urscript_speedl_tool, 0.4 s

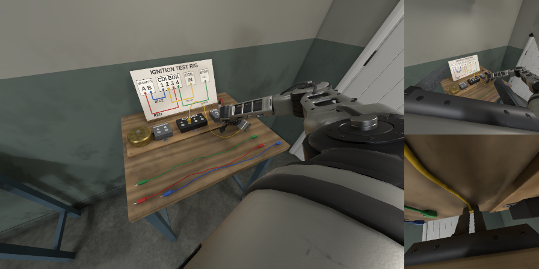R 243 485 556, 66 64 38, -50 1 86, 11. L -224 -44 42, 21 18 96, 96 17 -24, 110. Base. Head -40 45. Camera 502, 0 71 71, 100 0 0

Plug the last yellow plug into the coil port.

speedl(in_tool([-0.013, 0.000, -0.019, -0.03, 0.00, 0.07]), a=5) # right
rq_move(255) # right
speedl(in_tool([0.000, 0.000, 0.000, 0.00, 0.00, 0.00]), a=5) # left
rq_move(0) # left
set_base([0.000, 0.000, 0.000])
set_head([0.00, 0.00])
